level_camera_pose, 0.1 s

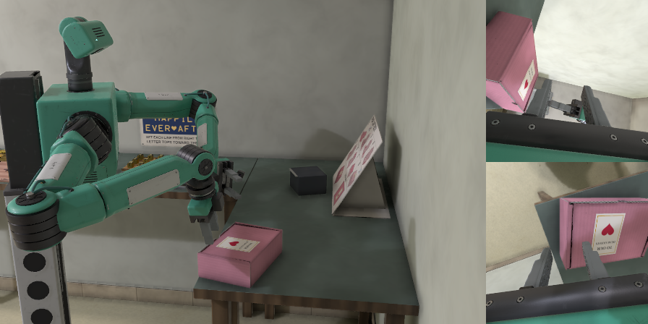R -85 567 1273, 14 96 24, 21 -26 94, 44. L -23 544 1545, 48 5 -88, 7 -100 -2, 44. Base. Camera 714, 0 29 96, 100 1 0
R479642568514596524521474594044 L494636636548505412507400498044 B500500500

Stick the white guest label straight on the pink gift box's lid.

done
